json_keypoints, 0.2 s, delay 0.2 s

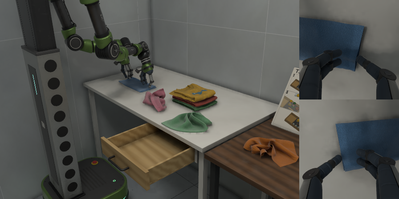R 500 -75 821, 6 18 -98, 0 98 18, 31, tips 0 -24 146, 12 24 147, -12 23 147. L 503 159 821, 6 -19 -98, 0 98 -19, 31, tips 0 24 145, 12 -24 146, -12 -24 146. Base. Camera -584 -1572 1479, 55 74 -38, 79 -61 -5
{"right": {"points": [492.1, -97.4, 938.6, 499.5, -100.3, 816.2, 499.7, -50.3, 825.6], "thumb": [0.0, -24.4, 145.7], "index": [11.5, 23.6, 146.6], "middle": [-11.5, 23.4, 146.6]}, "left": {"points": [495.2, 181.0, 938.6, 502.5, 183.7, 816.1, 502.6, 133.6, 825.7], "thumb": [0.0, 24.5, 145.0], "index": [11.5, -23.8, 146.3], "middle": [-11.5, -23.6, 146.5]}, "base": [0.0, 0.0, 0.000]}

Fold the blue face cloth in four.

{"right": {"points": [492.1, -94.6, 916.8, 499.5, -99.4, 794.4, 499.6, -49.0, 803.2], "thumb": [0.0, -24.3, 145.8], "index": [11.5, 23.5, 146.7], "middle": [-11.5, 23.3, 146.6]}, "left": {"points": [495.4, 179.0, 916.6, 502.3, 183.8, 794.1, 502.4, 133.3, 802.9], "index": [11.5, -24.5, 146.4], "middle": [-11.5, -24.3, 146.6]}, "base": [-0.1, -0.1, 0.000]}
